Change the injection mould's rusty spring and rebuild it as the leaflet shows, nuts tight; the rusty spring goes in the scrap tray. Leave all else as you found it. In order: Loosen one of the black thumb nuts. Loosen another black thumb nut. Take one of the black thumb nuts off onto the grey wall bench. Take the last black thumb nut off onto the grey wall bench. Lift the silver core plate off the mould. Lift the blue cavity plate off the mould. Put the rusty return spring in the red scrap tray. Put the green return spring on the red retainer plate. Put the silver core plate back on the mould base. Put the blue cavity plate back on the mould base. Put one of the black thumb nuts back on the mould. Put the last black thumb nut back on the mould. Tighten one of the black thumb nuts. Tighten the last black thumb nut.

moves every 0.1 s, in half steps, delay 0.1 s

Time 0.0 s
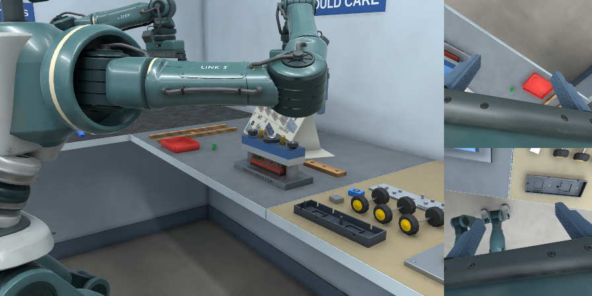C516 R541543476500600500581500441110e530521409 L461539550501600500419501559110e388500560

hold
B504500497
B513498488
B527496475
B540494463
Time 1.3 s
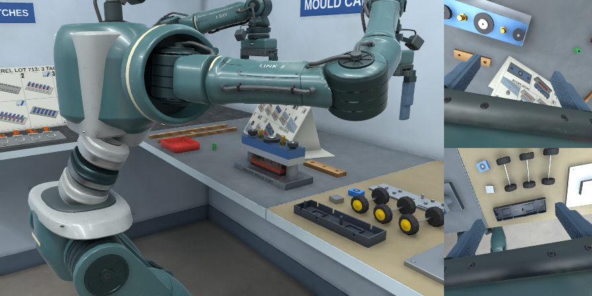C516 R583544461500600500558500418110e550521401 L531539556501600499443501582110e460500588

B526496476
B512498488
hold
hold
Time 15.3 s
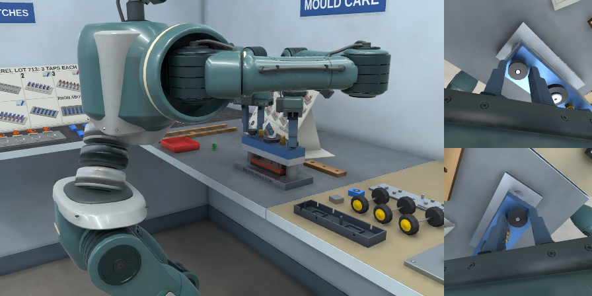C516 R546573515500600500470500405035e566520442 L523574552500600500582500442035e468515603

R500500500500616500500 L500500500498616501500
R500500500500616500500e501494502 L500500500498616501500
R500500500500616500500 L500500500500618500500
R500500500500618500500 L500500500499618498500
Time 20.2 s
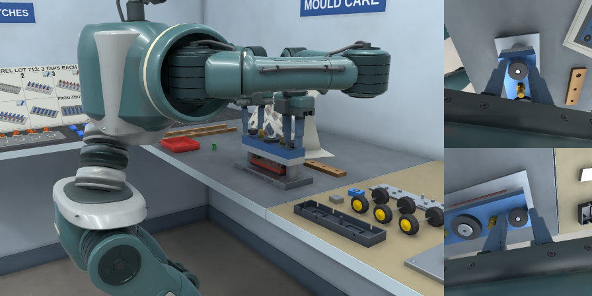C516 R546573515500600500551500414035e566520442 L523574552500600500598500522034e468515603

R500500500500616500500 L500500500500616500500
R500500500499618498500 L500500500498616501500e498498501
R500500500499616498500e501496502 L500500500498616501500
R501500502500616500500 L500500500498616501500
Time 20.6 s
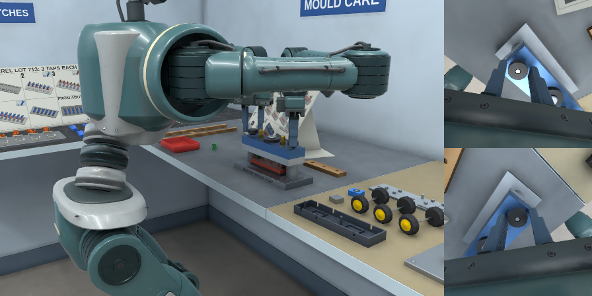C516 R546573515500600500480500402035e566521443 L523574552500600500587500451034e468515603

R500500500500616500500 L500500500498616501500
R500500500500616500500 L500500500498616501500
R500500500499616498500e502494499 L500500500497616500500
R500500500499616498500 L500500500499616498500
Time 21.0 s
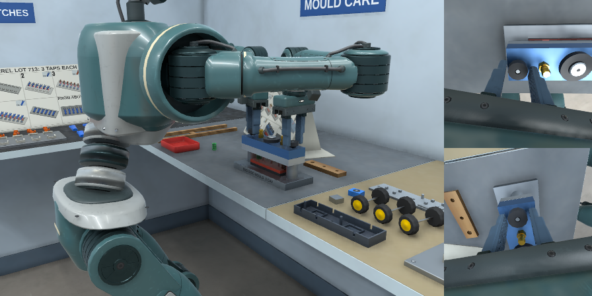C516 R546573515499600500414499449035e566521442 L523573552499600500522500403034e469516603

R500500500499618498500 L500500500500618500500
R500502500500618500500 L500500500498618501500
R500500500500616500500 L500498500498616501500
R500500500499616498500e500492500 L500500500498616501500e498502501
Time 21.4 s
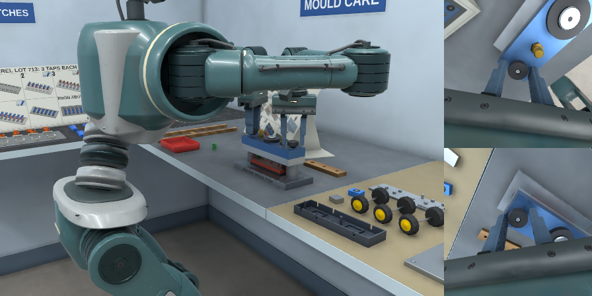C516 R546573515500600500404500529035e566520443 L523573552500600500442500418034e468517603

R500500500499616498500 L499500498498616501500
R500500500499616498500 L500500500498616501500
R500498500500616500500 L500500500500616500500
R500500500500616500500 L500500500500616500500
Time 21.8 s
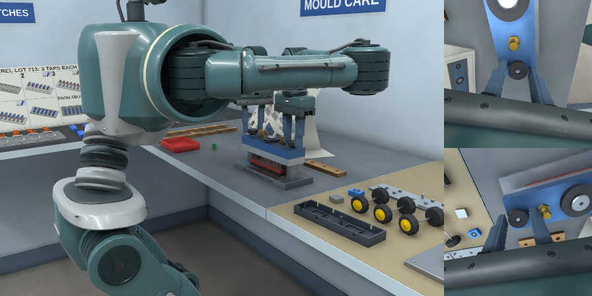C516 R546573515500600500458500591035e566519443 L523573552499600500401499488034e468517603

R500500500500618500500 L500500500498618501500e498496501
R500500500499612498500 L500500500498612501500
R502500499499590498500 L500500500498590501500
R500500500500564500465 L500500500498564501466
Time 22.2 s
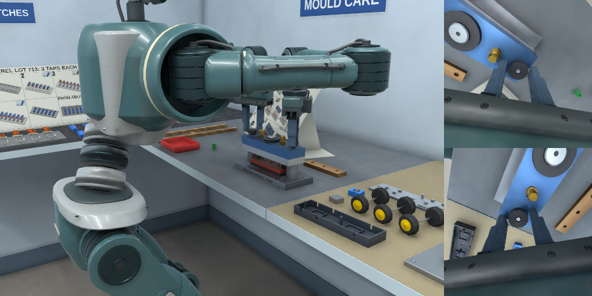C516 R546573515500600500538500593035e566519442 L523573552500600500424500565034e468517603

R500500500500534500500 L500500500500534500500
hold
hold
R500500500500492500500 L500500500500492500500
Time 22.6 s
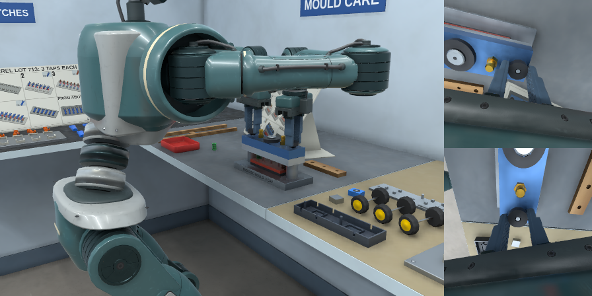C516 R546573515500600500564500577028e566519442 L523573552500600500446500584028e468518603

R500500500500454500500 L500500500500454500500
R500500500500410500500e500494497 L500500500500410500500
R500500500500388500500 L500500500502388499500
R499500498500384500500 L500500500502384499500
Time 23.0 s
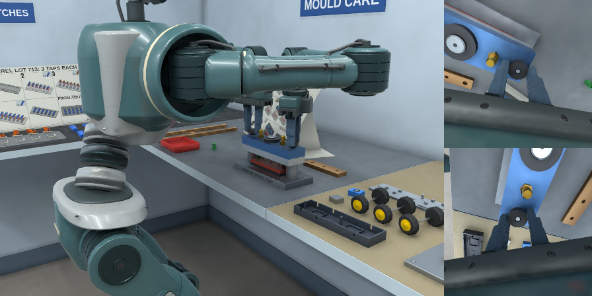C516 R546573515500600500536500593028e566519442 L523573552500600500423500563028e468518603

R499500498501384502500 L500500500502384499500e498496501
R499500498500384503500 L500500500502384499500
R499500498500384503500 L500500500502384499500
R499500498501382502500 L500500500502382499500e498494501
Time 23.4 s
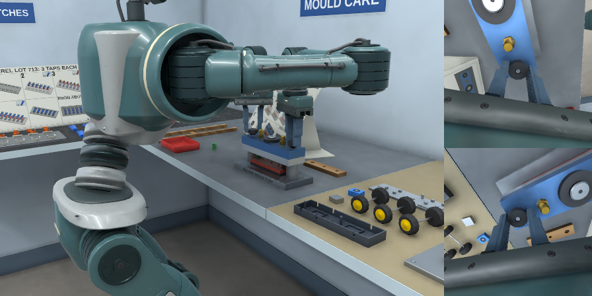C516 R546573516500600500456500590028e566519443 L523573552500600500401500485028e468517603

R499500498501382502500 L500500500502382499500
R499500498501384502500 L500500500503384500500
R499500498501384502500 L500500500503384500500
R499500498500384503500 L500500500502384499500e498494501
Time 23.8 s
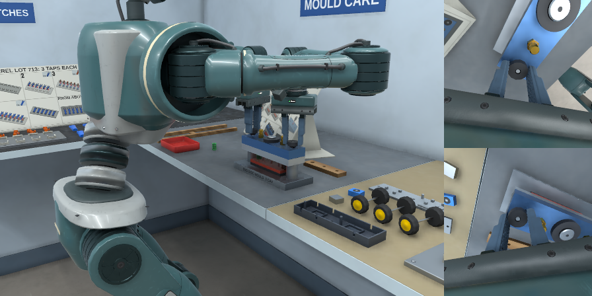C516 R546573516500600500404500527028e566520443 L523573552499600499445499417028e468517603

R499500498500384503500 L500500500502384499500
R499500498500384503500 L500500500504382499500
R500500497500384503500 L500500500503384500500
R500500497500384503500 L500500500503384500500e500492497
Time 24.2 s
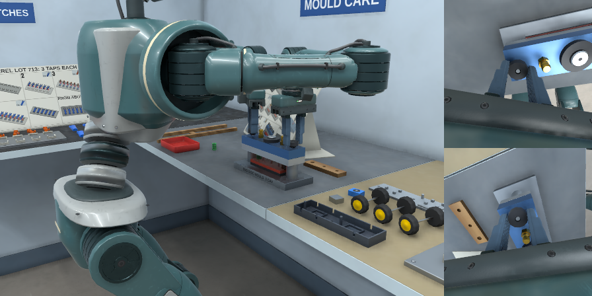C516 R546573516501600500415501447028e566520443 L523573552500600499525499403028e468516604

R500500497500384503500e500500500 L500500500503384500500
R502500499498382501500 L500500500503382500500
R502500499498382501500 L500502500503384500500
R502500499498388501500 L500502500503388500500
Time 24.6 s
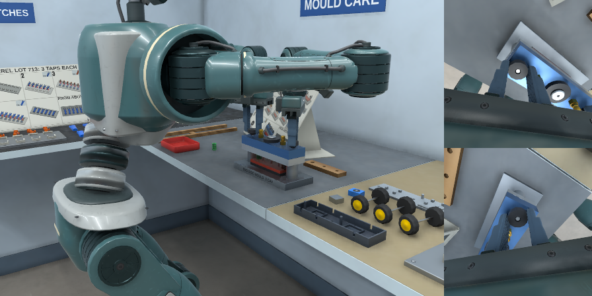C516 R546573515500600500483500401028e566520442 L523573552500600500588500453028e468514603

R502500499498410501500 L500502500501410502500
R500500500500436500515 L500502500500436500514
R500500500500466500507 L500502500500466500507
R500500500
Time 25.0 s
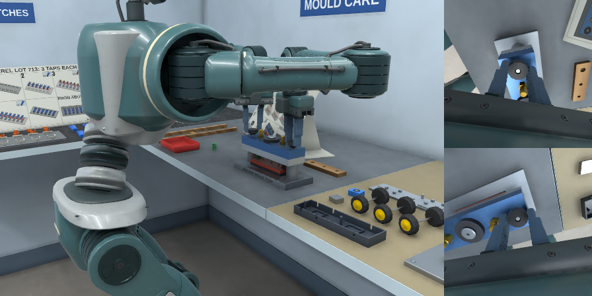C516 R546573515500600500546500411034e566521442 L523573552500600500599500516031e468514603

hold
hold
hold
hold
R500500500499546498500 L500498500500546500500
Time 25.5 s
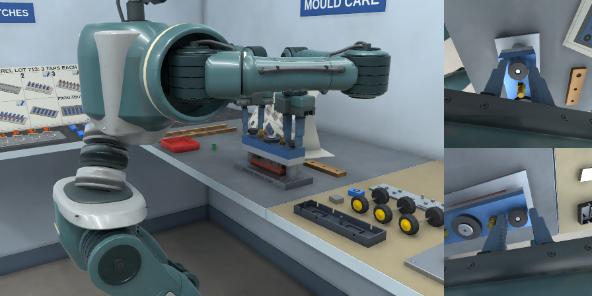C516 R546573515500600500551500414035e566521442 L523573552500600500598500522035e468514603

R500500500499592498500 L500498500500592500500
R500500500500616500500e501494502 L500500500498614501500
R500500500500616500500 L500500500498616501500
R500500500500616500500 L500500500500616500500
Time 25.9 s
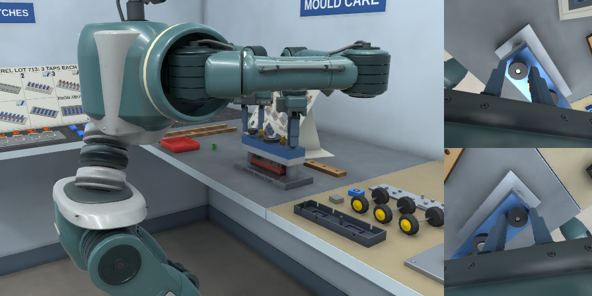C516 R546573515500600500491500400035e566520443 L523573552499600500592500461035e468515603

R500500500500616500500 L500500500500616500500
R500500500500616500500 L500500500498616501500
R500500500499616498500 L500500500498616501500
R500500500499618498500e500494503 L500500500498616501500e498500501
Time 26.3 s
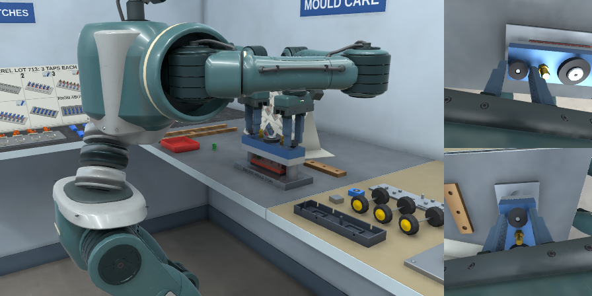C516 R546573515500600500420500440035e566520442 L523573552499600500532500405035e468516603

R500500500500616500500 L500500500500616500500
R500500500500616500500 L500500500500618500500
R500500500500616500500 L500500500498618501500
R500500500499618498500 L500500500498616501500
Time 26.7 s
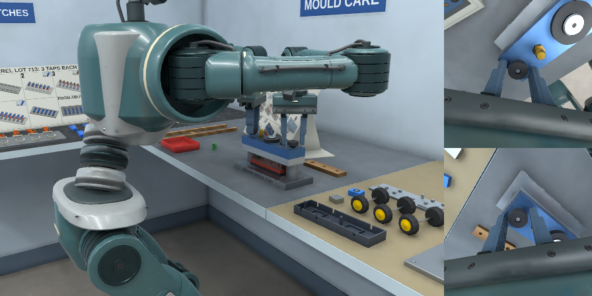C516 R546573515500600500402500519035e566520443 L523573552500600501451501413035e468516603

R500500500499618498500e500494500 L500500500498616501500e498498501
R500500500499616498500 L500500500498616501500
R500500500500616500500 L500500500498616501500
R500500500500616500500 L500500500498616501500
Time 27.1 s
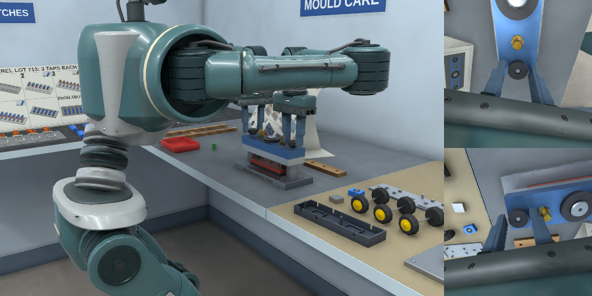C516 R546573515500600499448500586035e566519443 L523573552500600500403500477035e468517603

R500500500499616498500 L500500500498616501500
R500500500499616498500 L500500500498618501500
R500500500499612498500e500494500 L500500500498612501500e500496500
R502500499500592500500 L500500500500590500500
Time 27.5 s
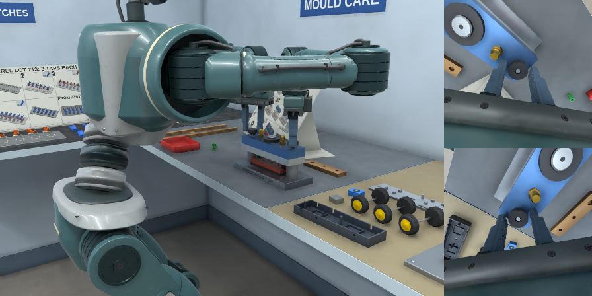C516 R546573515500600500529500596035e566519443 L523573552500600500418500557035e468518603

R500500500500564500465 L500500500500562500465
R500502500500534500500 L499500498500534500500
L500500500
hold
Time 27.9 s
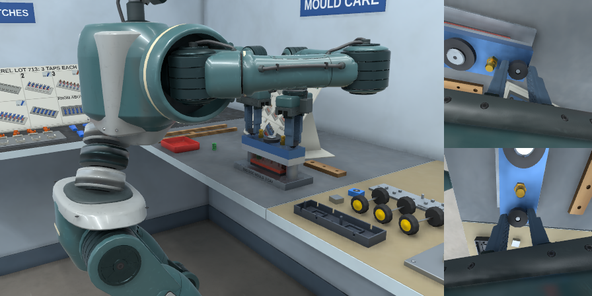C516 R546573515500600500564500577029e566519443 L523573552500600500446500584029e468517603

R500500500500492500500 L500500500500492500500
R500500500500452500500 L500500500500454500500
R500500500500410500500 L500500500500410500500
R500500500500388500500 L500500500502388499500
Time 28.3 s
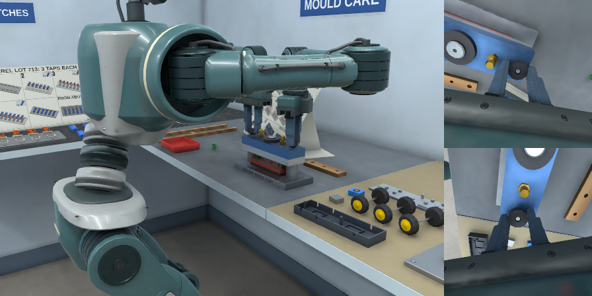C516 R546573515500600500545500589028e566519443 L523573552500600500429500571028e468518603

R500500500500384500500 L500500500502384499500
R500500500501384502500 L500500500502384499500e498494501
R499500498501384502500 L500500500502384499500
R499500498501384502500 L500500500502384499500
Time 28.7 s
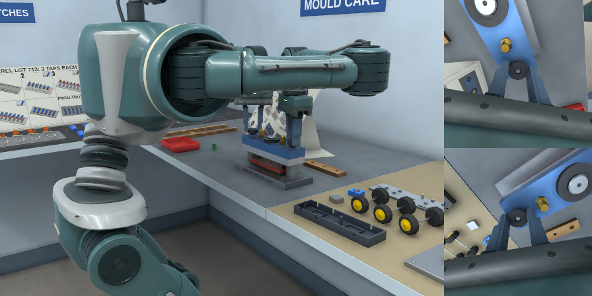C516 R546573515500600500465500594028e566520443 L523573552500600500400500495028e468517603

R499500498500382500500e500498500 L500500500502384499500
R499500498500382500500 L500500500502384499500
R499500498498384501500 L500500500502382499500
R499500498498384501500 L500500500502382499500e498494501
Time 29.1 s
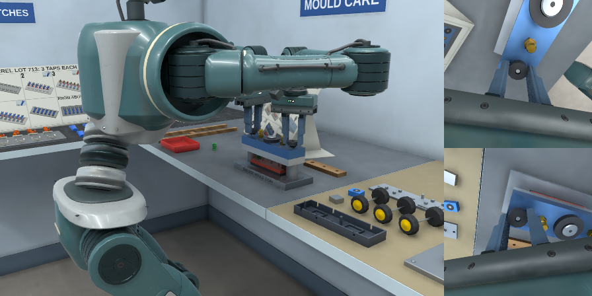C516 R546573516500600500407500537028e566520443 L523573552500600500436499423028e468517603

R499500498500384503500 L500500500502382499500
R499500498501384502500 L500500500503384500500
R499500498501382502500 L500500500503384500500
R499500498498382501500 L500500500503384500500e500494500
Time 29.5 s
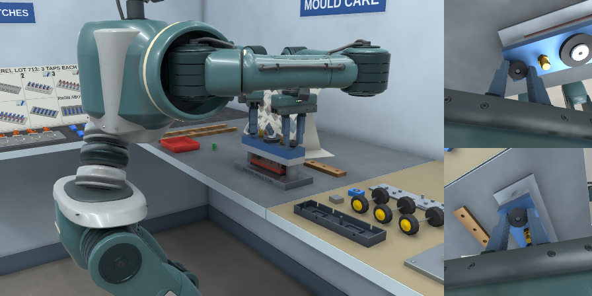C516 R546573516500600500410500456028e566520443 L523573552500600500515500401028e468516603

R499500498498384501500 L500500500503384500500
R500500500500384503500 L500500500503384500500
R500500500500384503500 L500500500503384500500
R500500500498384501500e501496502 L500500500503382500500e502492499
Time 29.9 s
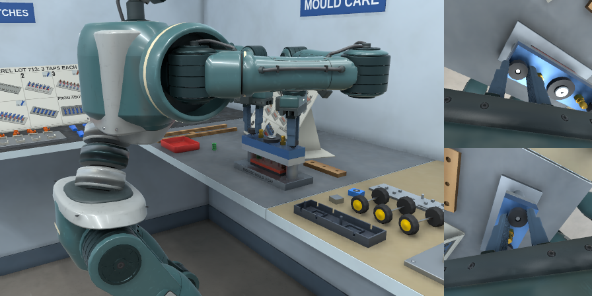C516 R546573515500600500473500404028e566521443 L523573552500600499583500444028e468516604

R500500500500388500500 L500500500503388500500
R500500500500408500500 L500500500501410502500
R500500500498436501515 L500500500501436502515
R500500500498466501507 L500500500500466500507
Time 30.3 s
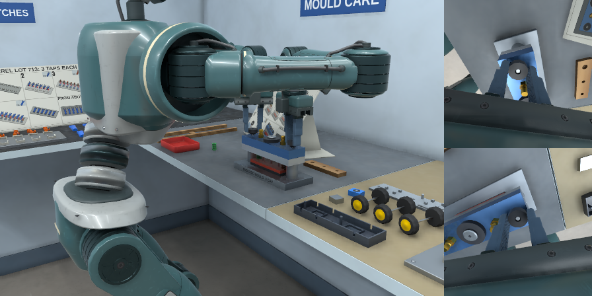C516 R546573515500600500543500410028e566520443 L523573552500600500599500513028e468515603

hold
L500500500
hold
hold
R500500500502546499500 L500500500501544502500
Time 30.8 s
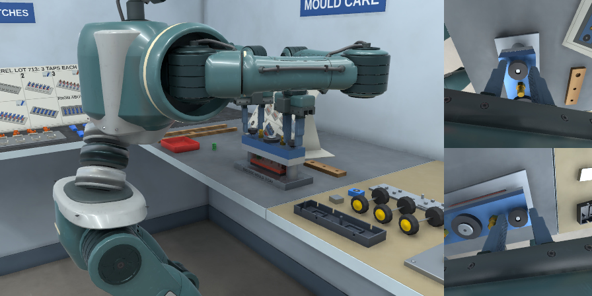C516 R546573515500600499551499414035e566520443 L523573552500600500598500522035e468515603

R500498500502590499500 L500500500500588503500
R500500500500610500500e499492496 L500500500498610501500e498500501
R500500500500610500500 L500500500498612501500
R500500500500612500500 L500500500498612501500
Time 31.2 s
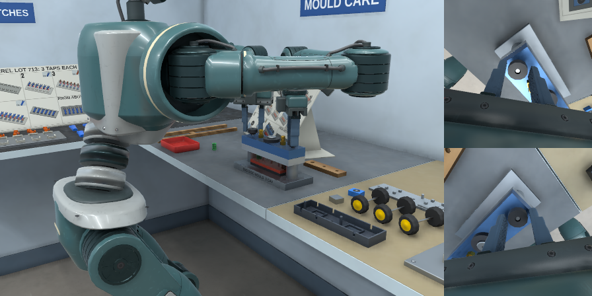C516 R546573515500600500493500400035e566520443 L523573552500600500593500463035e468515603

R500500500500612500500 L499500498498612501500
R500500500500612500500 L500500500498612501500
R500500500499610498500 L500500500499610498500
R500500500499612498500 L500500500499610498500e497500502
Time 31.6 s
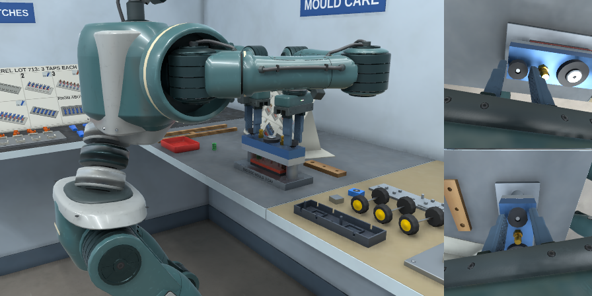C516 R546573515500600500424500435035e566520442 L523573552499600500538501408035e469516603

R500500500500612500500 L500500500498612501500
R500500500500612500500 L500500500498612501500
R500502500500612500500 L500500500498612501500
R500500500500612500500 L500500500498612501500
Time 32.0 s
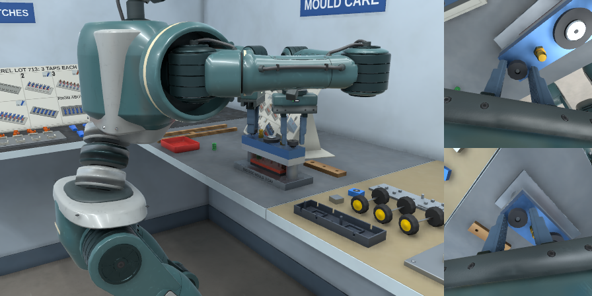C516 R546573515500600500401500510035e566520442 L523573552500600500460500408035e468516603

R500500500500610500500e500492500 L500500500498612501500e500504500
R502500499499610498500 L500500500498612501500
R500500500499612498500 L500500500498610501500
R500500500500612500500 L500500500498610501500e498496501
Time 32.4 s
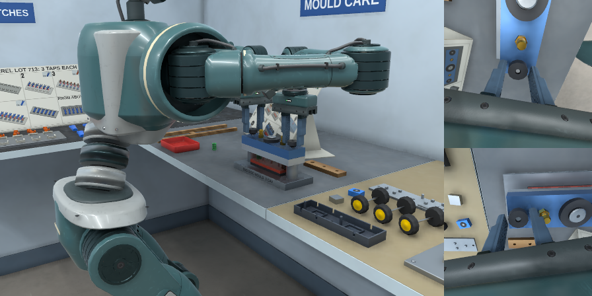C516 R546573515500600500438500578035e566519442 L523573552499600500406499465035e468517603

R500500500500612500500 L500500500497612500500
R500500500500612500500 L500500500499612498500
R500498500500608500500 L500500500500608500500
R500500500500588500500e500494497 L500500500500588500500
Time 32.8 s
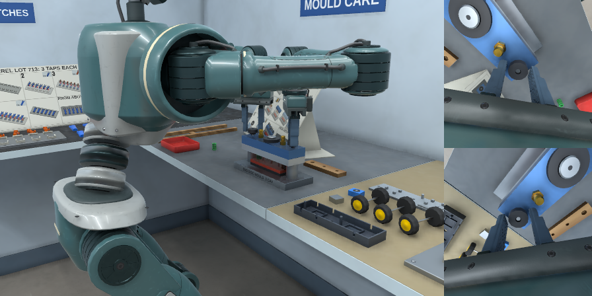C516 R546573515500600500513500599035e566519442 L523573552500600500409500542035e468517603

R502500499500562500465 L500500500498562501465
R500500500500532500500 L500500500498532501500
L500500500500512500500
hold
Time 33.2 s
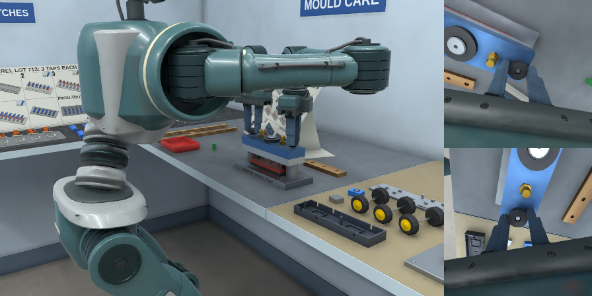C516 R546573515500600501549500587029e566519442 L523573552499600500432500573029e468518603

R500502500500492500500 L500500500500492500500
R500502500500456500500 L500500500500454500500
R500500500500416500500 L500500500502414499500
R500500500500394500500 L500500500502394499500
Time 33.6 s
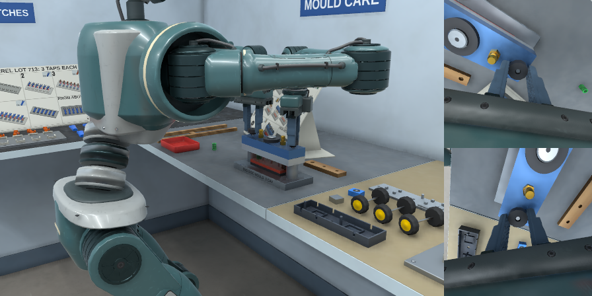C516 R546573515500600501530500595028e566519442 L523573552500600500418500558028e468518603

R500500500500388500500 L500500500502390499500e500496500
R500500500500388500500 L500500500502388499500
R500500500500388500500 L500500500503388500500
R500500500500388500500 L500500500503388500500e502494499
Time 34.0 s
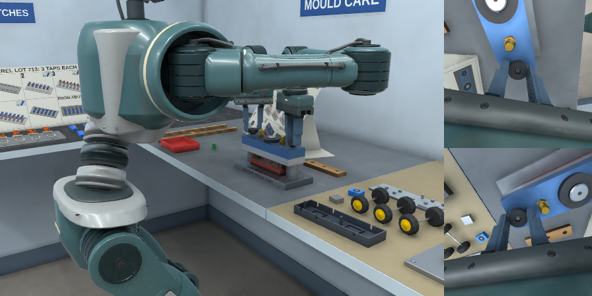C516 R546572515500600500453500588028e566519442 L523573552500600500402500482028e468517603

R499500498500388500500 L500500500502388499500
R499500498500388500500e500498500 L500500500502388499500
R499500498500388500500 L500500500502388499500
R499500498500388500500 L500500500502388499500
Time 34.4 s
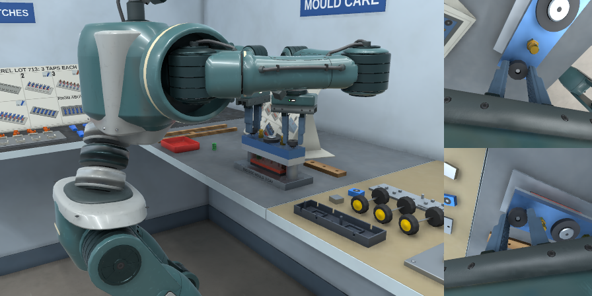C516 R546572516500600500404500528028e566520443 L523573552499600500444499417028e468516603

R500500500500388500500 L500500500502388499500
R500500500500388500500 L500500500503390500500e500494500
R500500500500388500500 L500500500503390500500
R500500500501390502500 L499500498503388500500
